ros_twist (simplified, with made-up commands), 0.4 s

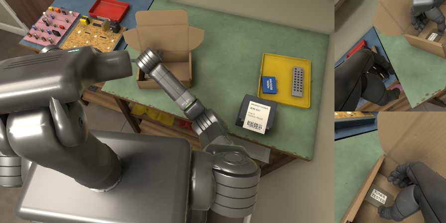R 523 59 833, 3 5 -100, 100 9 4, 56, tips 15 11 124, 21 83 126, 3 82 126, -13 83 122, -28 84 110. L 451 245 908, 7 -2 -100, -94 34 -7, 30, tips 15 -24 124, 21 -69 125, 4 -69 125, -12 -70 122, -28 -72 110. Base. Camera -45 -140 1621, 42 12 -90, 12 -99 -7

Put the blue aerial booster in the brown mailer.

right_twist: {linear: {x: -0.027, y: -0.129, z: 0.155}, angular: {x: 0.00, y: 0.00, z: 0.00}}
right_gripper: {position: 0.056}
right_thumb: {thumb_x: 0.000, thumb_y: 0.000, thumb_z: 0.000}
right_index: {index_x: 0.000, index_y: 0.000, index_z: 0.000}
right_middle: {middle_x: 0.000, middle_y: 0.000, middle_z: 0.000}
right_ring: {ring_x: 0.000, ring_y: 0.000, ring_z: 0.000}
right_little: {little_x: 0.000, little_y: 0.000, little_z: 0.000}
left_twist: {linear: {x: 0.001, y: 0.000, z: -0.001}, angular: {x: 0.00, y: 0.00, z: 0.00}}
left_gripper: {position: 0.030}
left_thumb: {thumb_x: 0.000, thumb_y: 0.000, thumb_z: 0.000}
left_index: {index_x: 0.000, index_y: 0.000, index_z: 0.000}
left_middle: {middle_x: 0.000, middle_y: 0.000, middle_z: 0.000}
left_ring: {ring_x: 0.000, ring_y: 0.000, ring_z: 0.000}
left_little: {little_x: 0.000, little_y: 0.000, little_z: 0.000}
cmd_vel: {linear: {x: 0.000, y: 0.000}, angular: {z: 0.000}}
